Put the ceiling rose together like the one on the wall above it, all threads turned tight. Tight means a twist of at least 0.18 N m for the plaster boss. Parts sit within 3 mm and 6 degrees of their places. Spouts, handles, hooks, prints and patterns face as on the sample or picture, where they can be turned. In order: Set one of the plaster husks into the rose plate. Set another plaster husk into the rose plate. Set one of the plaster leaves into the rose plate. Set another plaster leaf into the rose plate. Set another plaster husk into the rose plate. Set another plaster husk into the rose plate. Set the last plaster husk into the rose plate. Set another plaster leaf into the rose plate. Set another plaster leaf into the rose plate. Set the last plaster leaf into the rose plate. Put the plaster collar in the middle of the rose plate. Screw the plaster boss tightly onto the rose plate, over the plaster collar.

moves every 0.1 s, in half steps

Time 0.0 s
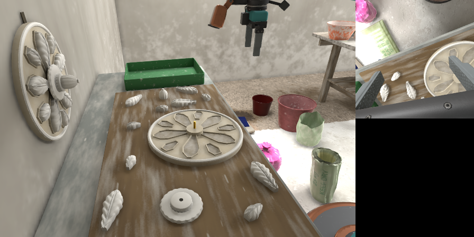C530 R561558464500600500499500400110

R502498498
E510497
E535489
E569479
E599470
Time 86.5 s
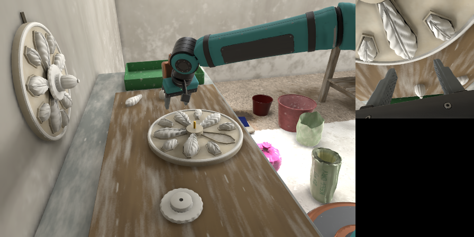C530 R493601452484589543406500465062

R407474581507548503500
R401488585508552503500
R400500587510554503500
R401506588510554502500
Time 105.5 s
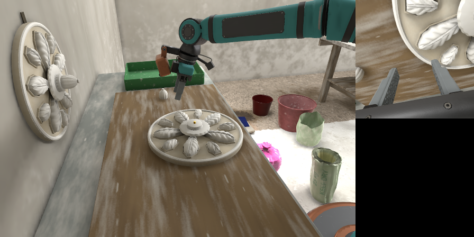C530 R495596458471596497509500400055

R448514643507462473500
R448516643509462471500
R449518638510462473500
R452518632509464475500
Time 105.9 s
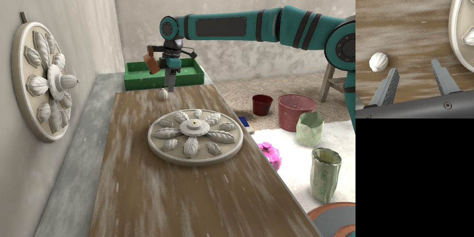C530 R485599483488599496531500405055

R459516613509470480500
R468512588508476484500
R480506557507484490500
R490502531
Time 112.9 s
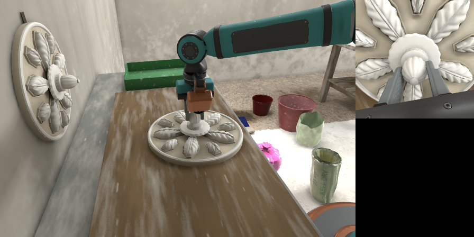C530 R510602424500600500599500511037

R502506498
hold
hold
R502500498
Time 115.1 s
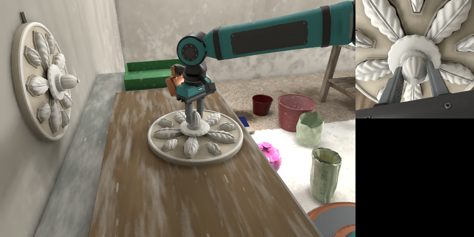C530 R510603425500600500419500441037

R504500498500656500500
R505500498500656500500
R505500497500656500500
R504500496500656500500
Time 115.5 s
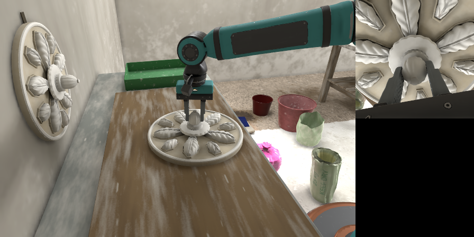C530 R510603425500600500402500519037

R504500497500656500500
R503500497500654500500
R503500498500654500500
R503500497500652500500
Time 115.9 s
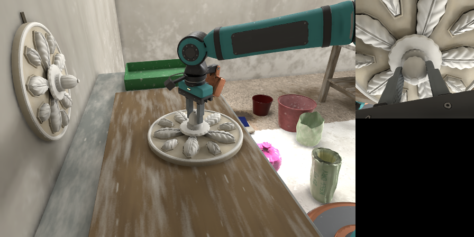C530 R510603424500600500446500584037

R502500497500638500500
R503500497500616500500
R503500496500578500500
hold
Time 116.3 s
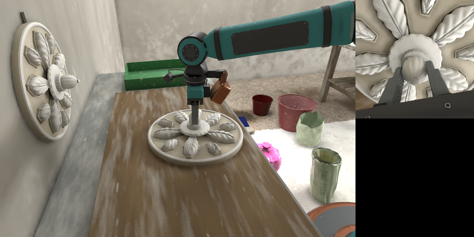C530 R510603424500600500509500600037

hold
hold
hold
hold
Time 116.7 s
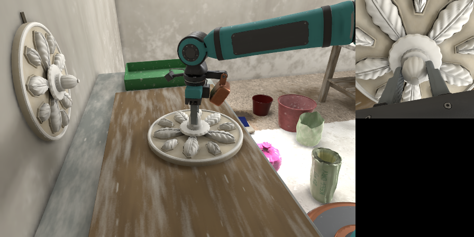C530 R510603424500600500517500599037

R502500498500500500513
hold
hold
hold
R502498500500496500500
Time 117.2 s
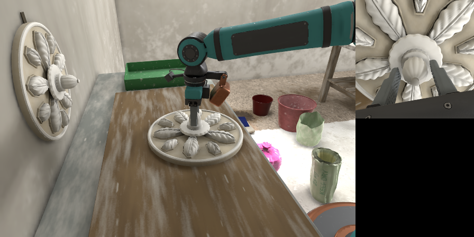C530 R510604424500600500517500599050

R502498500500474500500
R502498500500444500500
R502498500502406500500
R502498498502378500500
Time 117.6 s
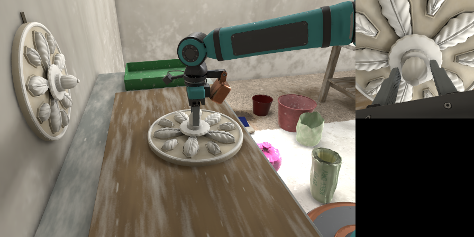C530 R510604424500600500486500599050

R502498498500360500500
R502496498500352500500
R503496499500348500500
R503496500500348500500
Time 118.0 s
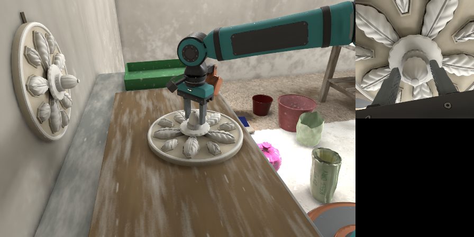C530 R510604424500600500421500561050

R501498499500348500500
R502498499500348500500
R500498500500348500500
R502496500500348500500
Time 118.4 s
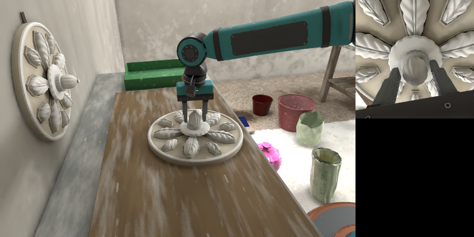C530 R510604424501600500401501484050

R500496500500348500500
R501498498500348500500
R501498498499348502500
R501498498499348502500
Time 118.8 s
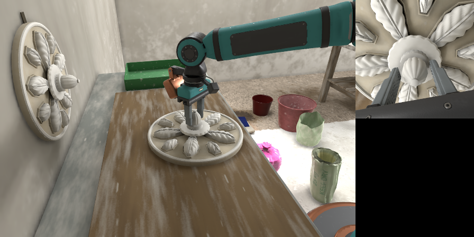C530 R510604424501600500443500418050

R502496499500348500500
R501496497500348500500
R501498497500346500500
R502498498500346500500
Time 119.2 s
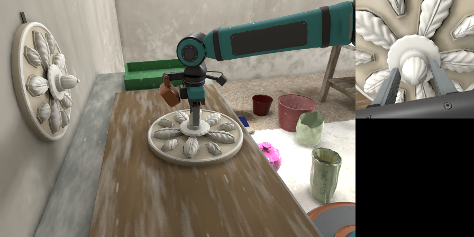C530 R510604424500600500521500402050

R502498498500348500500
R503496497500348500500
R502498497500348500500
R503498497500348500500
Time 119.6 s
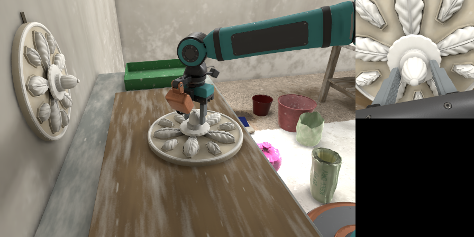C530 R510604424500600501585500448050

R503498498500348500500
R504498498500348500500
R502496500500348498500
R502498498500350498500
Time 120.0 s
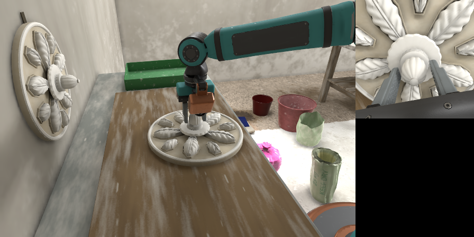C530 R510604424500600500597500526050

R502498498500366498500
R503498499500388500500
R503496499500424500500
hold
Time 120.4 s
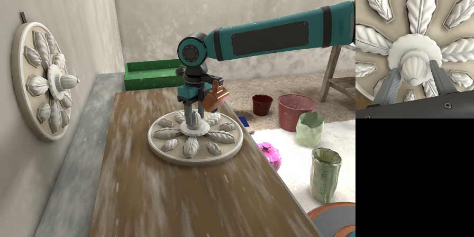C530 R510604424500600500567500574050

hold
R502498499500496500460
R502498499500500500460
R502498499500500500460
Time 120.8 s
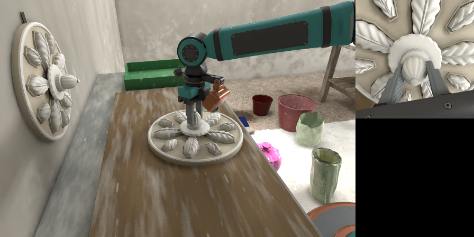C530 R510604424500600500564500577037

R502498499500500500490
R502498499501504502490
R502498499501528502490
R502498499500556500500
R502498499500594500500
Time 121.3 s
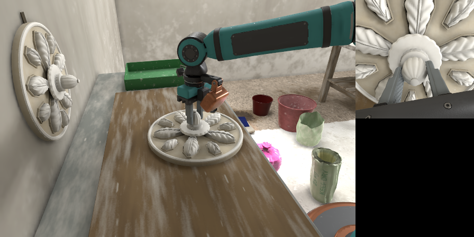C530 R510604424500600500572500570037

R501498499500622500500
R501498498502640501500
R501498498502648501500
R501498498500652500500
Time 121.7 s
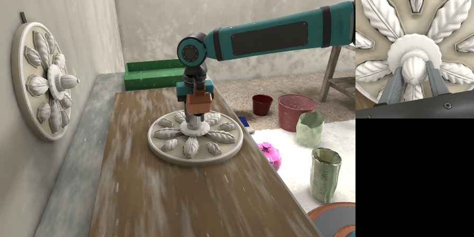C530 R510604424500600500600500500037

R502498500500652500500
R502498500500652500500
R502498499500652500500
R503498501501652502500
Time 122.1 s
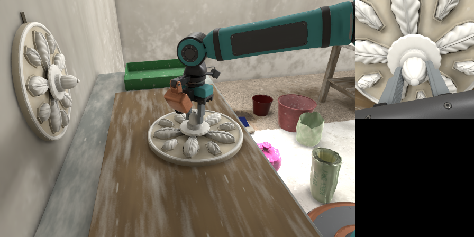C530 R510604424500600500569500427037

R503498500501654502500
R503498500500654500500
R504498500500654500500
R504498499500652500500
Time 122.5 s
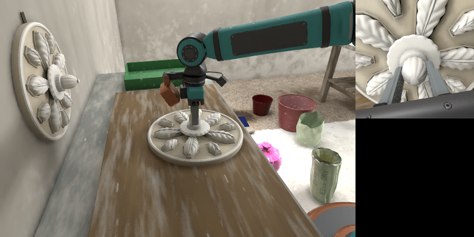C530 R510604424500600500504500400037

R504498500500652500500
R504498499500652500500
R504498499500652500500
R504498500500652500500
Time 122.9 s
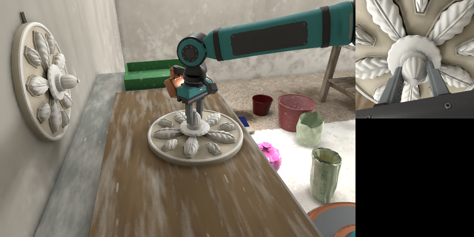C530 R510604425500600500424500435037

R504498499500652500500
R504498498500654500500
R505498498500654500500
R505498497500654500500
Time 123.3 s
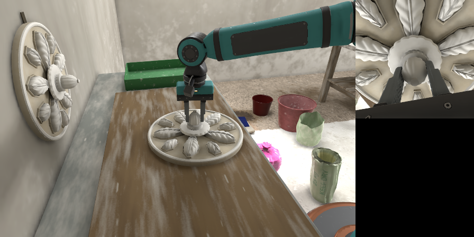C530 R510604425500600500401500511037

R504498498500652500500
R503498497500652500500
R503498497500652500500
R503498498500652500500
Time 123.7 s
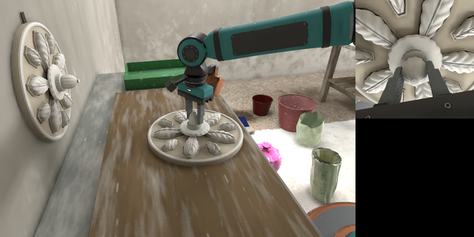C530 R510604425500600500440500580037

R503498497500650500500
R502498497500634500500
R503498497500614500500
R503498496500576500500
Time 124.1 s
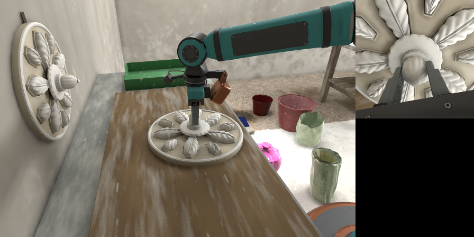C530 R510604424500600500505500600037

hold
hold
hold
hold
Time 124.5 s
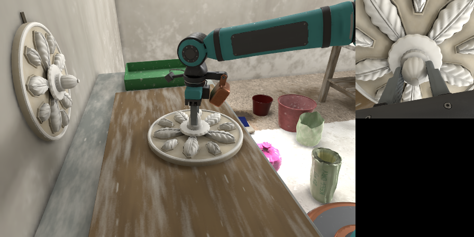C530 R510604424500600500518500598037

hold
R502498498500500500513
hold
hold
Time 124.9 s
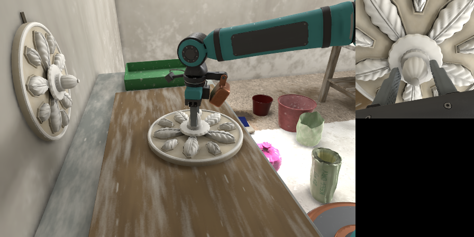C530 R510604424500600500518500598050

hold
R502498500500494500500
R502498500500472500500
R502498500500444500500
R502496500500406500500
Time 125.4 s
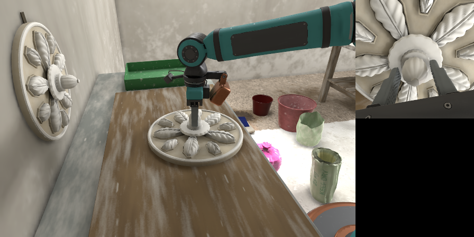C530 R510604424500600500502500600050

R502496498500378500500
R502496498500360500500
R502498498502352500500
R503498499502348501500
